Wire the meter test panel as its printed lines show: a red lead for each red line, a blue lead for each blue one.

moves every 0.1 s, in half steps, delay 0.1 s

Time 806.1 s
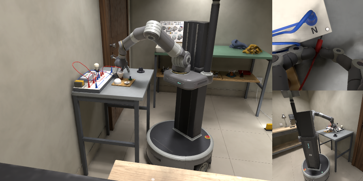C523 R461648677478595523553492584007t500483658i530615665m500514661r470615665e526544585

Ri500492505r500492505
Ri500492505r500492505
Ri500492505r500493504
Ri500492504r500494503
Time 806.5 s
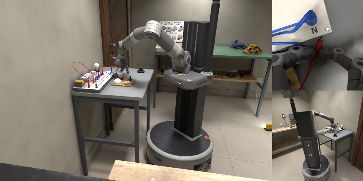C523 R461647677478595523553492584007t500484658i530605671m500514661r470606671e526544585

Rt500503498i500499500m500492495r500499501
Rt500499499i500514492m500499497r500509494
Rt500495500i500517490m500504499r500511493
Ri500516489m500505499r500515489
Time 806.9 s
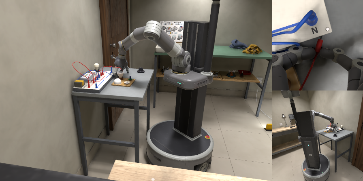C523 R460648677479595523553491584009t500483657i530610669m500514660r470609669e526544585

Rt500495501m500506501r500513489
Rt500498500m500503500r500509492
Ri500505496m500501500
Ri500505496
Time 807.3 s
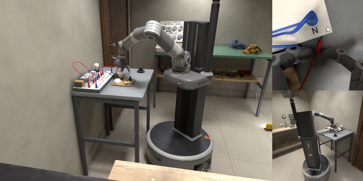C523 R460648677478595523553492584018t500479658i530619662m500520660r470623658e526544585

Ri500505496
Ri500503497
hold
hold
